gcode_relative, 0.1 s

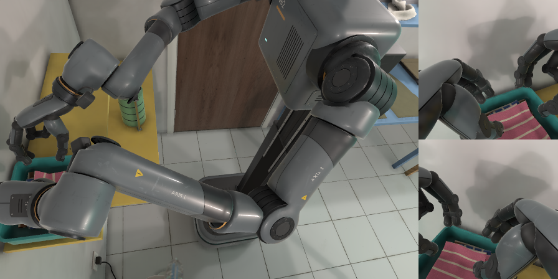R 680 188 525, 10 45 -89, 99 0 11, 40, tips 16 18 123, 26 75 125, 6 75 125, -13 40 66. L 679 266 526, 10 -46 -88, -99 0 -11, 40, tips 17 -19 124, 26 -75 124, 6 -75 125, -13 -40 66. Base. Camera 456 503 1026, -21 -53 -82, -97 18 14

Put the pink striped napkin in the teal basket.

T1 G91 G1 X-6.9 Y-2.2 Z2.9 A0.0 B-0.5 C0.0 S46.7
T1 M100 (thumb) 0.1 -5.1 0.0
T1 M100 (index) 1.3 6.0 0.0
T1 M100 (middle) 0.0 4.8 -0.1
T2 G91 G1 X-6.6 Y-0.2 Z2.9 A0.0 B-1.0 C0.0 S46.9
T2 M100 (thumb) 0.1 6.1 0.0
T2 M100 (index) 0.0 -4.4 0.1
T2 M100 (middle) 0.0 -5.8 0.0
